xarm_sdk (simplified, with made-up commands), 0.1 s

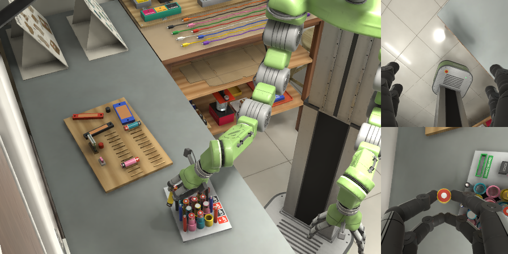R 657 -202 164, 25 -48 -84, -88 25 -40, 14, tips 19 -15 146, 18 15 146, -18 5 143, -18 -5 143. L 491 274 160, 0 0 -100, 31 -95 0, 126, tips 18 74 147, 18 -74 147, -18 -74 147, -18 74 147. Base. Camera 1392 463 1415, -55 -46 -70, -63 78 -1
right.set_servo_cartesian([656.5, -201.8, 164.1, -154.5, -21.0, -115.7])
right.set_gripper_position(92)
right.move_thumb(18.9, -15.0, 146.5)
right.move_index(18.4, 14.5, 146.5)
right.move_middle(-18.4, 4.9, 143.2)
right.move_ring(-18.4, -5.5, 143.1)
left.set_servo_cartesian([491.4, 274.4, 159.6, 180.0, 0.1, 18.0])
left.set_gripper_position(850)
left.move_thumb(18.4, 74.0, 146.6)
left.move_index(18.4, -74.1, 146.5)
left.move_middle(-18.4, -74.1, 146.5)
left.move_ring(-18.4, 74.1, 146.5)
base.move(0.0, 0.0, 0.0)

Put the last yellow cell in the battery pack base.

right.set_servo_cartesian([633.5, -148.1, 167.2, -166.4, -28.4, -101.2])
right.set_gripper_position(2)
right.move_thumb(18.9, 6.9, 136.4)
right.move_index(18.4, -17.5, 129.5)
right.move_middle(-18.4, -16.1, 131.1)
right.move_ring(-18.4, 15.5, 131.1)
left.set_servo_cartesian([491.0, 274.6, 159.7, 179.8, 0.2, 18.0])
base.move(0.0, 0.1, 0.0)
